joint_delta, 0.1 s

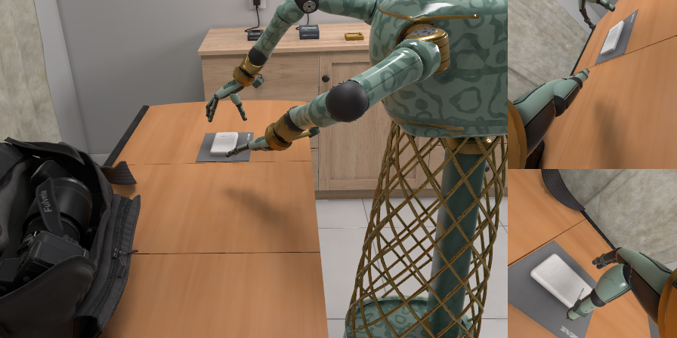R joints 110 -13 -21 81 -63 18 81, 526 -190 88, 0 0 -100, 100 -1 0, 81, tips 12 -10 103, 18 88 104, 3 90 105. L joints 79 46 67 111 23 37 -115, 426 102 61, 15 0 -99, -80 58 -13, 25, tips 47 -87 63, 22 -121 81, 4 -129 86. Torso joints 677. Camera 346 1244 656, 7 -89 -45, -100 -5 -5

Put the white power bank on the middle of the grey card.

R592504501631538542420500t500500500i500500500m500500500 L498498500497498499501499t500500500m500500500 T501
